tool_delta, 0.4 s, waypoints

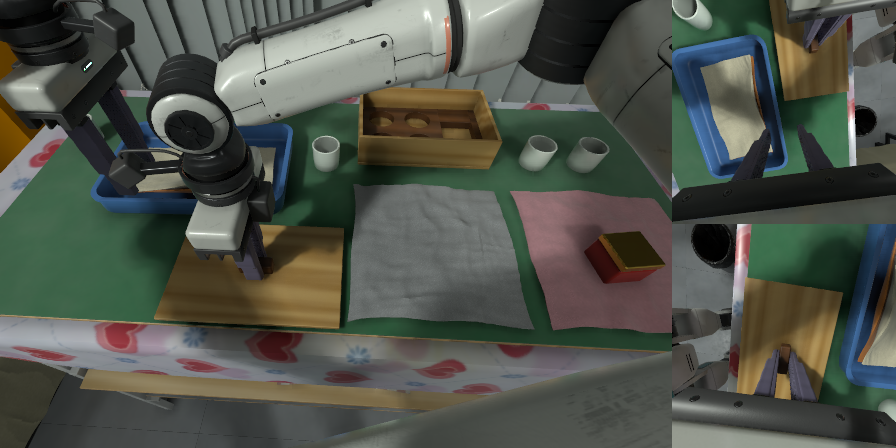R -116 417 239, 0 100 0, 5 0 100, 18. L -284 330 339, 0 100 -1, -6 -1 -100, 49. Base. Head -12 53. Camera 458, 0 80 60, 100 0 0

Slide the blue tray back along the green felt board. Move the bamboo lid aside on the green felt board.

R500499501500500500526 L500500500 B499500499
